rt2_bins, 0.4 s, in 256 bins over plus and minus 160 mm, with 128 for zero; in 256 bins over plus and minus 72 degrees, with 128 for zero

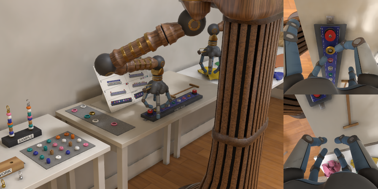R 318 -497 146, 0 0 -100, 37 -93 0, 42, tips 0 -31 179, 31 1 179, 0 31 179, -31 0 179. L 382 60 45, 0 0 -100, 78 62 0, 41, tips 0 30 163, 125 0 172, 0 -31 163, -125 0 172. Base. Camera -726 1727 942, 55 -75 -38, -81 -59 1

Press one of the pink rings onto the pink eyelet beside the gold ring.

0 128 128 128 128 128 128 201 128 128 128 128 128 128 128 128 128 128 128 128 147 172 158 128 128 128 195 128 128 128 136 128 122 128 128 128 120 128 122 128 128 128
